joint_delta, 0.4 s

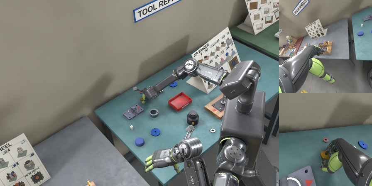R joints 84 31 -121 63 -126 62 -41, 648 -352 859, 33 6 -94, 21 -98 1, 16, tips 17 25 107, 17 67 108, 6 44 68, -10 40 60, -21 40 54. L joints 102 88 -45 130 103 -106 44, 291 342 1248, 0 0 -100, -100 0 0, 96, tips 15 12 123, 21 -106 124, 4 -106 125, -13 -107 122, -28 -104 102. Torso joints 470. Base. Camera 88 928 2266, 30 -66 -69, -94 -33 -10

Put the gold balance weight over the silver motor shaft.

R557527519593544659605485t500502499i501496498m500500497r499502498l500501498 L500501500500501500500500 B500500500
